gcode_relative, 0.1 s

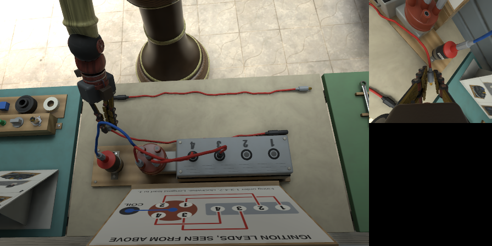R 700 -335 111, 42 -21 -88, 48 -78 41, 17. Camera 1055 -133 882, -34 4 -94, 31 95 -7

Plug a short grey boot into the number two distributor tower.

G91 G1 X2.4 Y5.8 Z5.2 A0.6 B-3.1 C-2.4 S0.0
